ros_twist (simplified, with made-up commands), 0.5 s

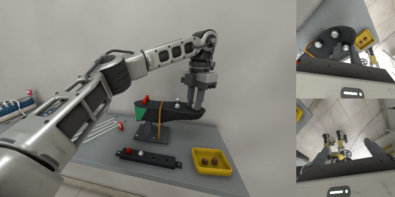R 302 -268 343, 0 0 -100, 0 -100 0, 110. L 548 167 172, 0 0 -100, -45 -89 0, 27. Base. Head 36 21. Camera 115 55 355, 75 55 -36, 59 -81 0

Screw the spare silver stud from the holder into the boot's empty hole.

right_twist: {linear: {x: 0.000, y: 0.000, z: 0.000}, angular: {x: 0.00, y: 0.00, z: 0.00}}
right_gripper: {position: 0.110}
left_twist: {linear: {x: -0.001, y: 0.000, z: 0.001}, angular: {x: 0.00, y: 0.00, z: 1.85}}
left_gripper: {position: 0.027}
cmd_vel: {linear: {x: 0.000, y: 0.000}, angular: {z: 0.000}}
head: {pan: 0.00, tilt: 0.00}
